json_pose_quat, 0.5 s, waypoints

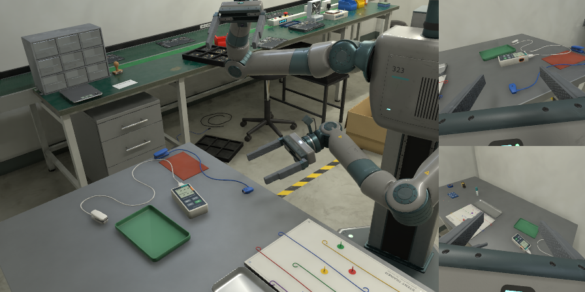R 429 -450 451, 83 36 -43, 38 -93 -4, 128. L 461 -331 80, 82 -51 -25, -52 -85 2, 128. Camera 1336 285 782, -65 -58 -50, -64 77 -5
{"right": {"position": [0.429, -0.450, 0.451], "rotation": [0.120, -0.833, -0.151, -0.518], "gripper": 0.128}, "left": {"position": [0.461, -0.331, 0.080], "rotation": [0.175, 0.762, -0.208, 0.588], "gripper": 0.128}}

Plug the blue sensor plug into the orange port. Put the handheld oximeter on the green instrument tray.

{"left": {"position": [0.457, -0.328, 0.075], "rotation": [0.159, 0.768, -0.213, 0.583]}}
